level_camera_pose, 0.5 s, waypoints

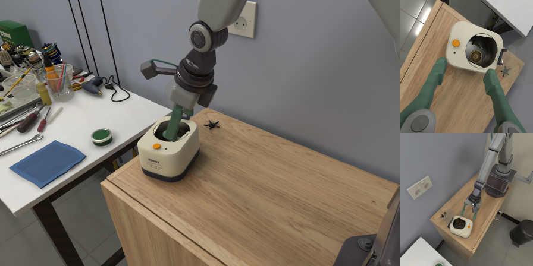R -53 352 505, -29 92 26, 39 -13 91, 68. Camera 511, -2 61 80, 100 3 0
R487588376471592526539487591068

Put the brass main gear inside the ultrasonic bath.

R493583363454581537537480591100
